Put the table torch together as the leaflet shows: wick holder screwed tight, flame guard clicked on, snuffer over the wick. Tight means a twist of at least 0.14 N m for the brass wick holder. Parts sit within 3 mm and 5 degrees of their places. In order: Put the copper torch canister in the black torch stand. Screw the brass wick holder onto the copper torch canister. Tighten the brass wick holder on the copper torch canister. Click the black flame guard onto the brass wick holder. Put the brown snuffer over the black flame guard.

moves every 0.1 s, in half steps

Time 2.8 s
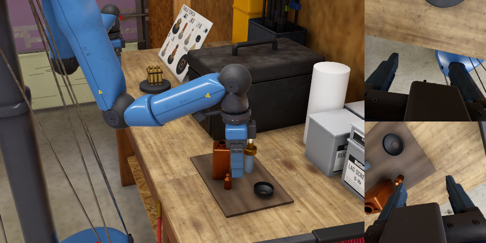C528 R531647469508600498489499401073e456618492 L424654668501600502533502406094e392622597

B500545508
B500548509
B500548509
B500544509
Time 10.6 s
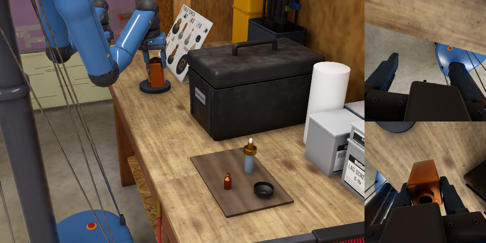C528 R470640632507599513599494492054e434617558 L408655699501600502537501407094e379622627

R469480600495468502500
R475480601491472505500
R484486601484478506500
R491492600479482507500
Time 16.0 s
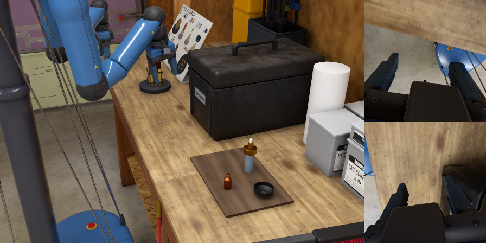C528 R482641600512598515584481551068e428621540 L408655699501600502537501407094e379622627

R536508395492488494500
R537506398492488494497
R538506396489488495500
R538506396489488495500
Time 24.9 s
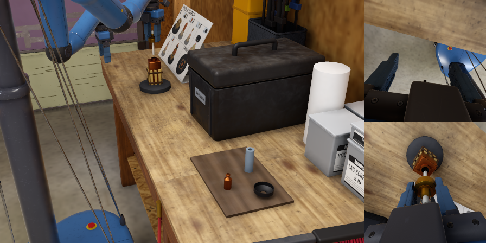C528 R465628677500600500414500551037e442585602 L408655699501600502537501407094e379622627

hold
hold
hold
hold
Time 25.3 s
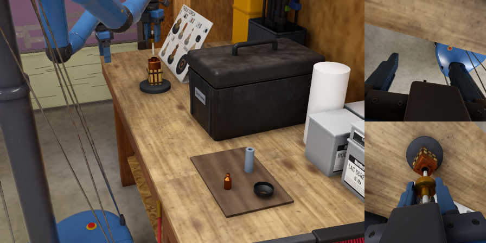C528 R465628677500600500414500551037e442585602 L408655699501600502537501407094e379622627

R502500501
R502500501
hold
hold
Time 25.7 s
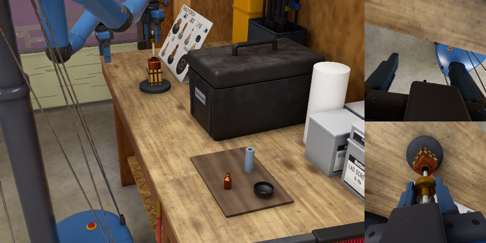C528 R465628677500600500414500551037e442585602 L408655699501600502537501407094e379622627

R500520500
R499544502
R500556500
R500560500
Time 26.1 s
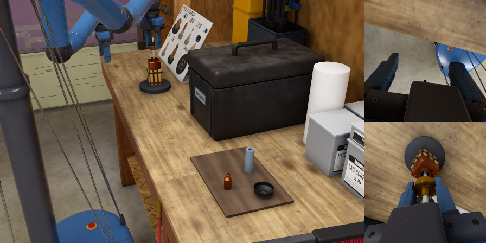C528 R465638677500600500414500551037e442586601 L408655699501600502537501407094e379622627

R500556500
R500544500
R500526500
R500514500
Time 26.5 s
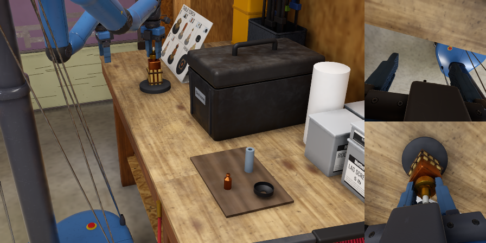C528 R465646677500600500414500551037e442587601 L408655699501600502537501407094e379622627

R500508500
R500510500
R500512500
hold
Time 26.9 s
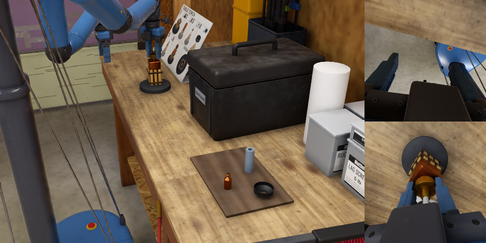C528 R465647677501600500414500551037e442586601 L408655698501600502537501407094e379622627

hold
hold
R497508496500544500500
R499508497499592502500
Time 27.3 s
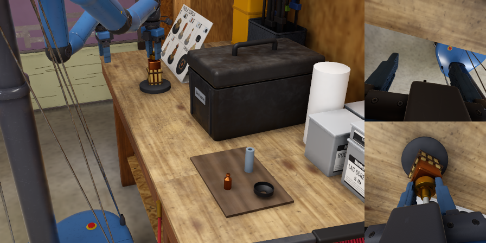C528 R465647677501600500428500570037e442587601 L408655698501600502537501407094e379622627

R500504500499608502500
R500504500500608500500
R500504500500608500500
R500504500500610500500
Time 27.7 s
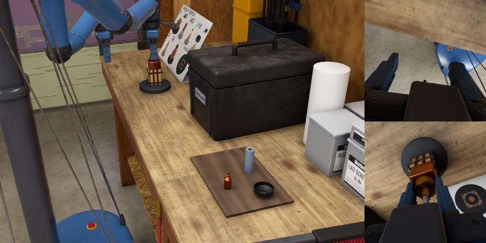C528 R465647677500600500503500600036e442587601 L408655699501600502537501407094e379622627

R500504500500610500500
R500504500502608501500
R499504502502608501500
R499502502500610500500
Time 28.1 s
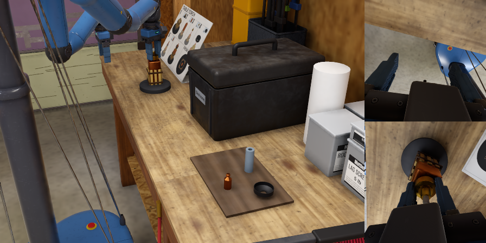C528 R465648677501600500576500565036e442587601 L408655698501600502537501407094e379622627

R501502503500610500500
R501502503502608501500
R501502503502608501500
R500502500502610501500
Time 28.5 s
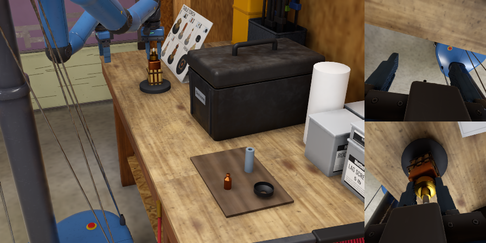C528 R465648677500600500599500488036e442587601 L408655699501600502537501407094e379622627

R500502500502610501500
R499502502500610500500
R499502502500608500500
R499502502502608501500
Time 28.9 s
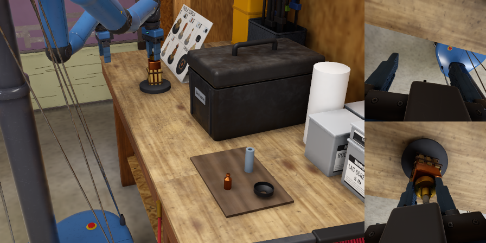C528 R465648677501600499558499419036e442587601 L408655699501600502537501407094e379622627

R501502503502610501500
R501502503502610501500
R501502503502608501500
R501502503503608499500
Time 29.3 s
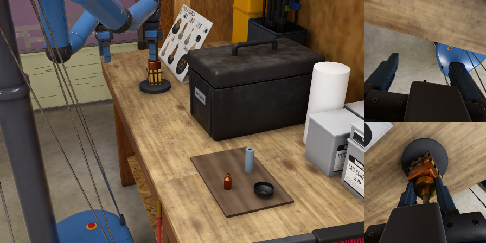C528 R465648677500600499480499402036e442586601 L408655699501600502537501407094e379622627

R502502501503610499500
R502500501503610499500
R502500501503608499500
R501500503501608498500
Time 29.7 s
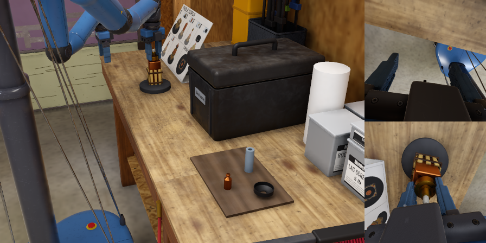C528 R465648677500600500414500450036e442587601 L408655699501600502537501407094e379622627

R502500501501608498500
R502500501501600498513
R502500501501562498500
hold
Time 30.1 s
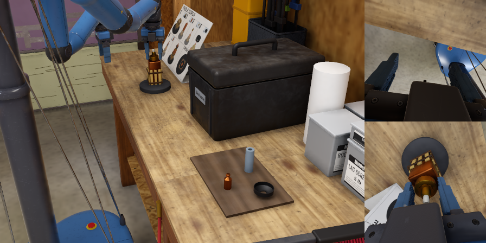C528 R465648677500600500400500506049e442586601 L408655699501600502537501407094e379622627

hold
R498500499500492500500
R498500499500454500500
R498500499500414500500
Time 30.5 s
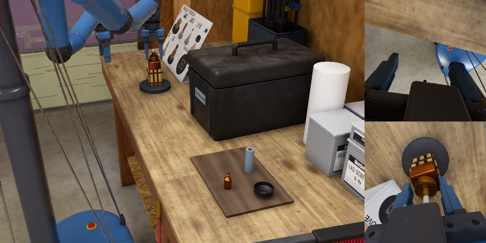C528 R465648677500600500402500481049e442587601 L408655699501600502537501407094e379622627

R498498499500396500500
R500498500500392500500
R500500500500392500500
R500500500500392500500
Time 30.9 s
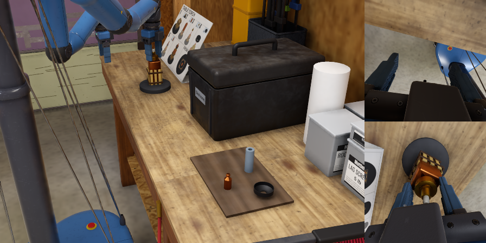C528 R465648677500600500447500415049e442587601 L408655699501600502537501407094e379622627

R500498500500392500500
R500498500500392500500
R499498497500392500500
R499500497500392500500
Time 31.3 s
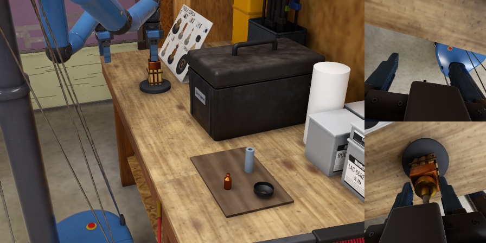C528 R465648677500600500517500401049e442587600 L408655699501600502537501407094e379622627

R500500500500392500500
R500500500500392500500
R500498500500392500500
R500498500500400500500
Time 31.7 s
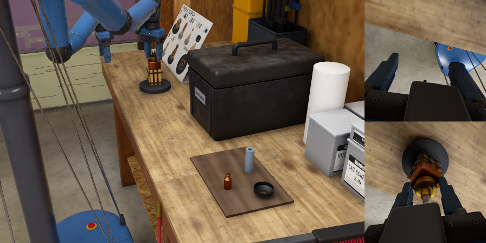C528 R465648677500600500589500454049e442587600 L408655699501600502537501407094e379622627

R500498500500438500500
hold
hold
R498500499500500500460
R498500499500500500460
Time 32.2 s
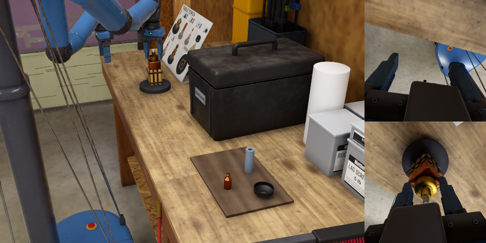C528 R465648677500600500596500471049e442587600 L408655699501600502537501407094e379622627

R500500500500500500460
hold
R500500500500500500460
hold
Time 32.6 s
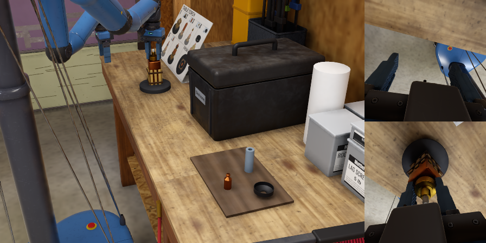C528 R465648677500600500596500471037e442587600 L408655699501600502537501407094e379622627

R500500500500508500500
R500500500500546500500
R500500500500588500500
R500500500500604500500
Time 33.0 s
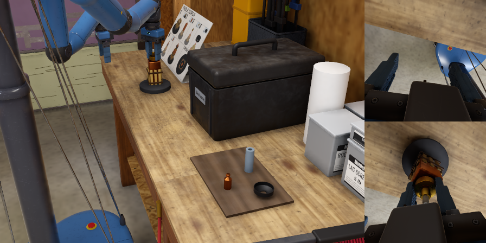C528 R465648677500600500573500432037e442587600 L408655699501600502537501407094e379622627

R500500500500608500500
R500500500500608500500
R500500500500608500500
R500500500500608500500
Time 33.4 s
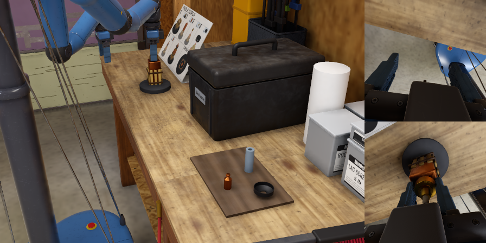C528 R465648677500600500500500400037e442587600 L408655699501600502537501407094e379622627

R500500500500608500500
R500500500500608500500
R500500500500608500500
R500500500500608500500
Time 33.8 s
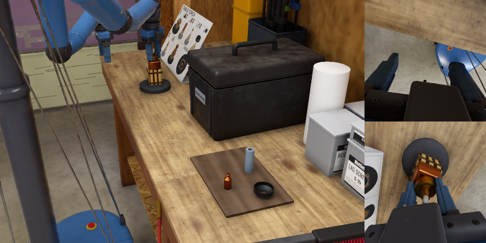C528 R465648677500600500426500433037e442587601 L408655699501600502537501407094e379622627

R500500500502608501500
R498500499502608501500
R500500500500600500500
R499500502500562500500
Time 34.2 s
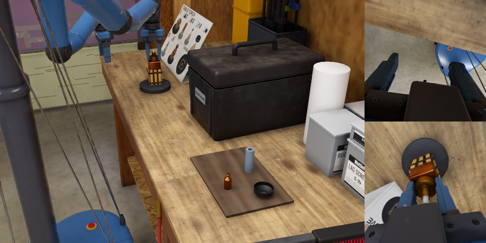C528 R465648677500600500400500496037e442587600 L408655699501600502537501407094e379622627

R499500502500522500500
hold
hold
R500500500502500501512
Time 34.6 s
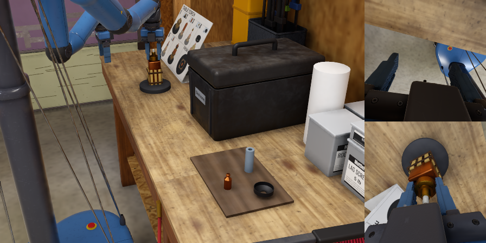C528 R465648677500600500400500506037e442587601 L408655699501600502537501407094e379622627

hold
hold
R500500500500500500500
hold
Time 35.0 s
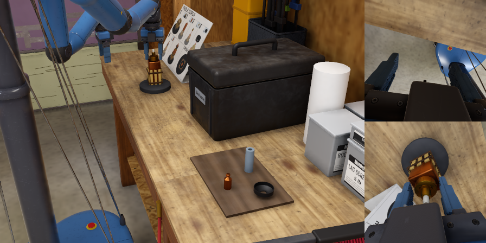C528 R465648677500600500400500506049e442587600 L408655699501600502537501407094e379622627

hold
R500498500500492500500
R500498500500458500500
R500500500500420500500
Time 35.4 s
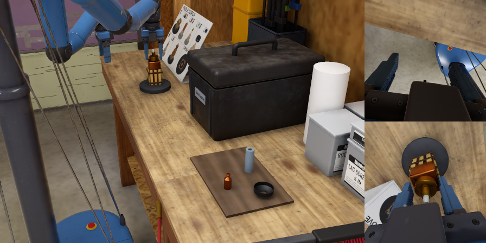C528 R465648677500600500401500484049e442587601 L408655699501600502537501407094e379622627

R498500499500402500500
R498500499500400500500
R500500500500400500500
R500500500500400500500
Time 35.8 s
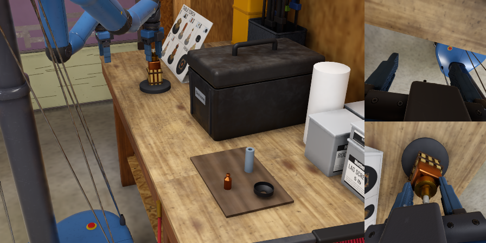C528 R465648677500600500441500419049e442587600 L408655699501600502537501407094e379622627

R500498500500400500500
R500498500500400500500
R500500500500400500500
R500500500500402500500
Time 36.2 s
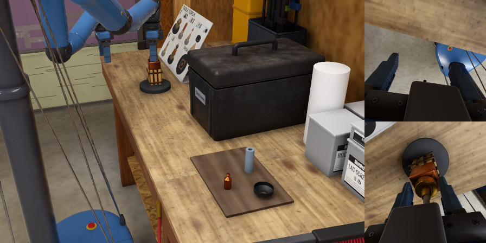C528 R465648677500600500513500401049e442587600 L408655699501600502537501407094e379622627

R501500498500402500500
R501498498500400500500
R500500500500400500500
R500500500500400500500
